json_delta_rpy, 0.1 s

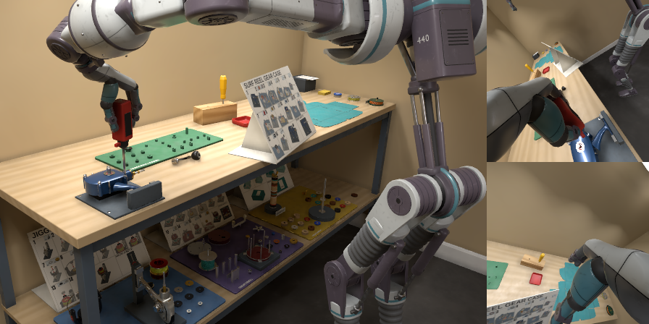R 597 68 567, 0 0 -100, 100 0 0, 119, tips 21 -14 152, 30 130 154, 6 130 155. L 280 757 221, -1 1 -100, -46 89 1, 34, tips 29 -29 153, 29 -86 154, 6 -82 153. Base. Camera -923 989 584, 83 -42 -37, -44 -90 3

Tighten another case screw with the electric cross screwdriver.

{"left": {"position": {"x": -0.2, "y": 0.1, "z": 1.2}, "rotation": {"roll": 0.0, "pitch": 0.1, "yaw": 3.7}, "grip": 0.17}}
